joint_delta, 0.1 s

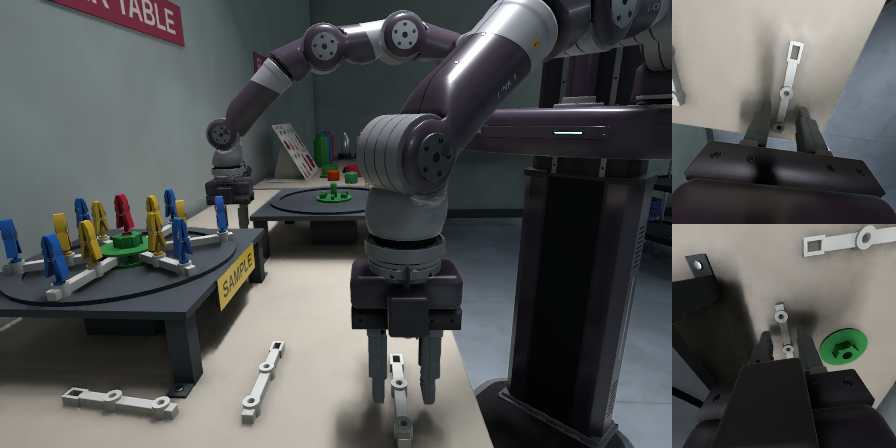R joints 33 73 11 50 0 46 -82, 510 -479 33, 0 0 -100, 76 -65 0, 36. L joints -6 83 3 41 0 54 53, 617 131 33, 0 0 -100, -73 68 0, 36. Torso joints 729. Base. Camera 872 357 291, -60 -76 -27, -78 63 -3

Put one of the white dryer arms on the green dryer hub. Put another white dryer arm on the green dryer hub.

R501524498483500494499500 L501536489469500507497500
